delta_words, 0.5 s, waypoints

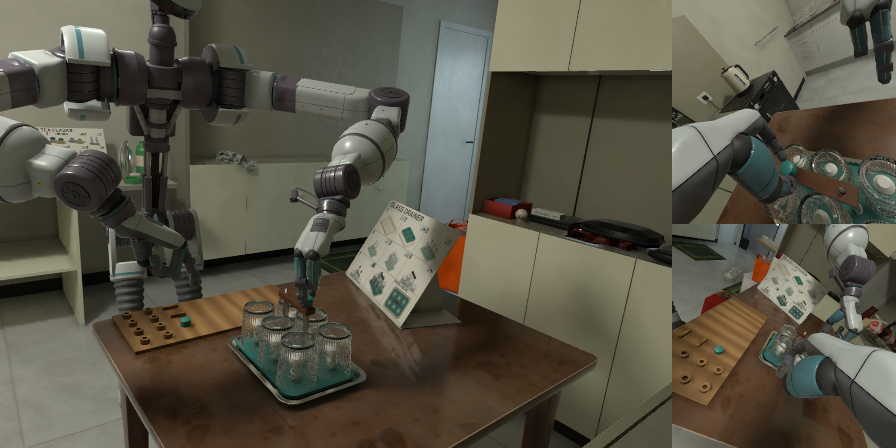R -324 378 891, 0 100 -1, 84 1 54, 0, tips 44 96 117, 40 136 150, 7 50 80. L -31 389 941, 0 100 -5, 21 5 98, 16, tips 23 -34 153, 23 -84 155, 9 -56 82. Base. Camera 572, 2 24 97, 100 -7 0

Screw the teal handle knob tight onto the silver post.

R right 0t500500500i500500500m500500500 L right 0 close 16t501488498i500513498m500500503 B500500500
